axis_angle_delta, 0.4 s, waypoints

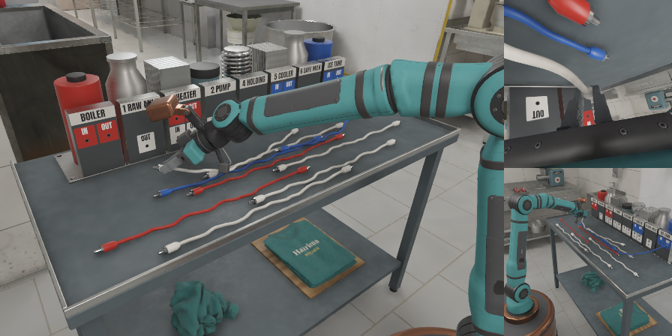R 565 658 75, 24 75 -61, -95 31 0, 16. Camera -296 643 568, 84 -21 -51, -23 -97 2

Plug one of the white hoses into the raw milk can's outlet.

position: 5.1 1.2 0.2; rotation: 0.02 -0.01 -1.00 29.7; gripper: 0.0
